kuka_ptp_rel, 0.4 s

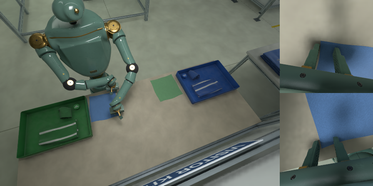R joints 65 -11 -109 78 90 -90 129, 292 112 19, -1 -3 -100, -8 -100 3, 32. L joints 70 14 -99 62 99 -77 68, 510 94 19, -1 -4 -100, -8 -100 4, 32. Torso joints 399. Base. Camera 887 121 1094, -42 19 -89, 33 94 4

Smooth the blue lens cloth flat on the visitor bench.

R: PTP_REL {A1 -0.72, A2 -0.15, A3 -0.17, A4 -1.17, A5 -0.65, A6 0.64, A7 -0.93}
L: PTP_REL {A1 -0.61, A2 -0.56, A3 0.13, A4 -1.38, A5 -0.28, A6 0.51, A7 -0.91}
